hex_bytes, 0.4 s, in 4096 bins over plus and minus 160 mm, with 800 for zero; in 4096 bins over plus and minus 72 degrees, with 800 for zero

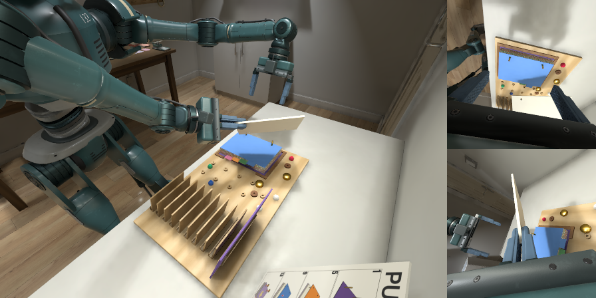R 40 314 492, 90 30 31, 4 66 -75, 4. L 143 330 692, -24 92 -30, 79 1 -61, 110. Base. Camera 522, -2 63 77, 100 2 0

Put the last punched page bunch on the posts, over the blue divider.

45967D7E56EA9A1A3FFFC800800800800800800000800800800
